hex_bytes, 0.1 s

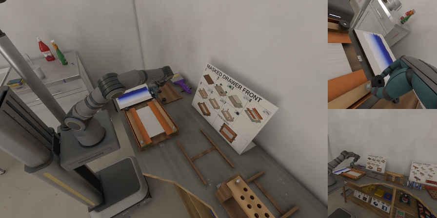R -98 613 745, 0 100 0, -79 0 61, 13, tips 12 22 104, 12 58 105, 6 37 53. Base. Camera 703, -4 71 71, 100 5 0

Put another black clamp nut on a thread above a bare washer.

7FF801820800800800FFF800800800800800800800800800800800800
